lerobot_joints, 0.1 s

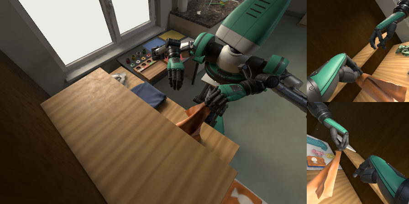R joints 67 58 -22 129 78 -63 20, 468 -110 439, 42 38 -82, 61 55 57, 0, tips 12 67 111, 21 43 123, 4 83 125, -12 83 122, -27 85 109. L joints 101 59 -61 128 68 -54 42, 481 47 446, 45 -36 -82, -65 50 -58, 0, tips 12 -48 122, 21 -45 124, 5 -52 127, -12 -47 122, -28 -49 109. Torso joints 225. Base. Camera 879 112 949, -41 -41 -81, -65 76 -6
{"right_j1.pos": 66.9, "right_j2.pos": 58.2, "right_j3.pos": -22.4, "right_j4.pos": 128.7, "right_j5.pos": 78.2, "right_j6.pos": -63.0, "right_j7.pos": 19.5, "right_grip.pos": 0, "right_thumb_x.pos": 11.9, "right_thumb_y.pos": 67.5, "right_thumb_z.pos": 110.8, "right_index_x.pos": 21.0, "right_index_y.pos": 42.9, "right_index_z.pos": 122.9, "right_middle_x.pos": 4.1, "right_middle_y.pos": 83.0, "right_middle_z.pos": 125.1, "right_ring_x.pos": -12.3, "right_ring_y.pos": 83.2, "right_ring_z.pos": 121.8, "right_little_x.pos": -27.2, "right_little_y.pos": 85.1, "right_little_z.pos": 109.0, "left_j1.pos": 101.5, "left_j2.pos": 58.9, "left_j3.pos": -61.3, "left_j4.pos": 127.7, "left_j5.pos": 68.1, "left_j6.pos": -53.7, "left_j7.pos": 41.9, "left_grip.pos": 0, "left_thumb_x.pos": 12.5, "left_thumb_y.pos": -47.5, "left_thumb_z.pos": 122.2, "left_index_x.pos": 21.0, "left_index_y.pos": -44.9, "left_index_z.pos": 123.7, "left_middle_x.pos": 5.0, "left_middle_y.pos": -52.5, "left_middle_z.pos": 127.0, "left_ring_x.pos": -12.5, "left_ring_y.pos": -47.2, "left_ring_z.pos": 121.8, "left_little_x.pos": -27.8, "left_little_y.pos": -49.0, "left_little_z.pos": 109.0, "t1.pos": 225.4, "forward.pos": 0.0, "left.pos": 0.0, "turn_left.pos": 0.0}

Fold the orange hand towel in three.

{"right_j1.pos": 66.9, "right_j2.pos": 58.2, "right_j3.pos": -22.4, "right_j4.pos": 128.7, "right_j5.pos": 78.2, "right_j6.pos": -63.0, "right_j7.pos": 19.6, "right_grip.pos": 0, "right_thumb_x.pos": 21.9, "right_thumb_y.pos": 84.6, "right_thumb_z.pos": 96.2, "right_index_x.pos": 17.8, "right_index_y.pos": 26.7, "right_index_z.pos": 113.8, "right_middle_x.pos": 4.1, "right_middle_y.pos": 83.1, "right_middle_z.pos": 125.1, "right_ring_x.pos": -13.0, "right_ring_y.pos": 83.0, "right_ring_z.pos": 121.6, "right_little_x.pos": -27.2, "right_little_y.pos": 85.1, "right_little_z.pos": 108.9, "left_j1.pos": 101.5, "left_j2.pos": 59.0, "left_j3.pos": -61.3, "left_j4.pos": 127.7, "left_j5.pos": 68.1, "left_j6.pos": -53.7, "left_j7.pos": 41.9, "left_grip.pos": 0, "left_thumb_x.pos": 21.6, "left_thumb_y.pos": -84.4, "left_thumb_z.pos": 97.8, "left_index_x.pos": 17.8, "left_index_y.pos": -23.3, "left_index_z.pos": 111.2, "left_middle_x.pos": 4.9, "left_middle_y.pos": -36.0, "left_middle_z.pos": 117.6, "left_ring_x.pos": -12.5, "left_ring_y.pos": -47.1, "left_ring_z.pos": 121.8, "left_little_x.pos": -27.8, "left_little_y.pos": -49.0, "left_little_z.pos": 109.0, "t1.pos": 225.4, "forward.pos": 0.0, "left.pos": 0.0, "turn_left.pos": 0.0}
